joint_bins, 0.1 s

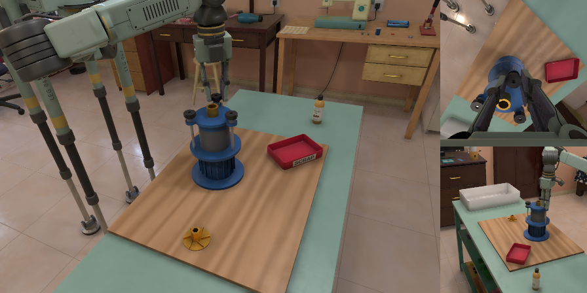R joints 48 101 -74 120 -72 98 -67, 609 99 234, 0 0 -100, 60 80 0, 27. Torso joints 573. Base. Camera 1096 -421 572, -56 59 -58, 76 65 -6

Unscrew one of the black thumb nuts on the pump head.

128 128 128 128 128 128 86 1 128 128 128 128
